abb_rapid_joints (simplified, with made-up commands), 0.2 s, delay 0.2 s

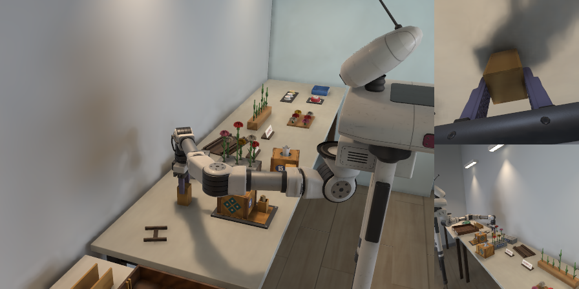R joints -26 90 90 80 90 90 122, 817 -144 868, 0 0 -100, -7 100 0, 44. Torso joints 611. Base. Camera 158 1266 1742, 32 -86 -40, -93 -35 2
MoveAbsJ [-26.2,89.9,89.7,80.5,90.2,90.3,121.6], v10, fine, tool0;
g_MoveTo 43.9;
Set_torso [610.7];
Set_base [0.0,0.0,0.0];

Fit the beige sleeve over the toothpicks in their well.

MoveAbsJ [-26.6,93.5,86.9,81.6,87.1,93.6,120.7], v200, fine, tool0;
g_MoveTo 33.9;
Set_base [0.1,-0.2,0.0];
